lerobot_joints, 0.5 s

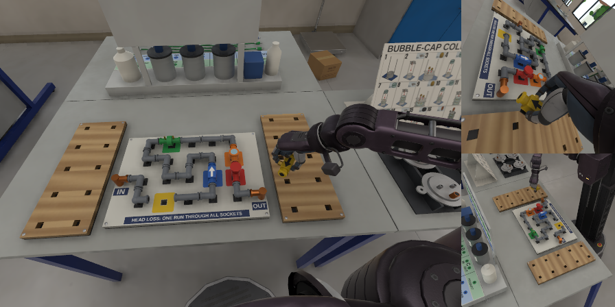R joints 83 91 -99 132 77 -42 4, 369 -255 114, 0 -1 -100, 77 63 0, 19, tips 13 16 104, 13 59 105, 6 37 58, -8 34 52, -18 34 46. Torso joints 643. Base. Head -18 53. Camera 121 -27 559, 58 -19 -79, -31 -95 0
{"j1.pos": 83.5, "j2.pos": 90.9, "j3.pos": -98.6, "j4.pos": 131.7, "j5.pos": 76.9, "j6.pos": -42.0, "j7.pos": 3.8, "grip.pos": 24, "thumb_x.pos": 12.8, "thumb_y.pos": 15.8, "thumb_z.pos": 104.3, "index_x.pos": 12.5, "index_y.pos": 58.8, "index_z.pos": 105.4, "middle_x.pos": 5.6, "middle_y.pos": 37.0, "middle_z.pos": 57.9, "ring_x.pos": -8.4, "ring_y.pos": 34.2, "ring_z.pos": 51.5, "little_x.pos": -18.2, "little_y.pos": 34.0, "little_z.pos": 46.3, "t1.pos": 643.5, "forward.pos": 0.0, "left.pos": 0.0, "turn_left.pos": 0.0, "pan.pos": -18.4, "tilt.pos": 52.6}

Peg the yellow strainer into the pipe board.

{"j1.pos": 84.3, "j2.pos": 78.4, "j3.pos": -98.3, "j4.pos": 129.1, "j5.pos": 87.4, "j6.pos": -43.7, "j7.pos": -13.4, "grip.pos": 6, "thumb_x.pos": 12.9, "thumb_y.pos": 20.7, "thumb_z.pos": 103.6, "index_x.pos": 13.4, "index_y.pos": 53.6, "index_z.pos": 104.5, "middle_x.pos": 5.5, "middle_y.pos": 36.9, "middle_z.pos": 57.9, "ring_x.pos": -8.4, "ring_y.pos": 34.2, "ring_z.pos": 51.4, "little_x.pos": -18.0, "little_y.pos": 34.1, "little_z.pos": 46.2, "t1.pos": 643.7, "forward.pos": 0.0, "left.pos": 0.0, "turn_left.pos": 0.0, "pan.pos": -18.4, "tilt.pos": 52.6}
